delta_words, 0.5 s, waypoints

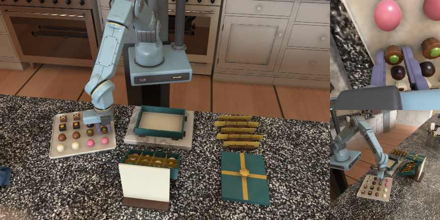R -218 741 756, 0 100 1, -98 0 -22, 26. Base. Camera 761, 0 65 76, 100 0 0

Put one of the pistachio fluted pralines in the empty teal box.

R right 19 up 58 away 5 ccw 13 close 6 B500500500
